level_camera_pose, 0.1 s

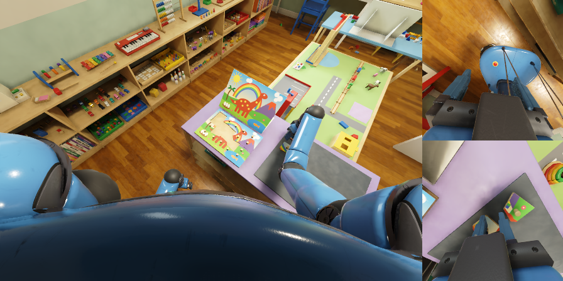R 473 743 408, -1 100 0, 95 1 30, 28. L -169 854 141, 0 100 0, 99 0 -11, 94. Base. Camera 1580, 0 89 46, 100 0 0
R618686352499600500595501530028 L458713285500600500599500489094 B500500500

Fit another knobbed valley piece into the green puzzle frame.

R629686354500600500592500540028
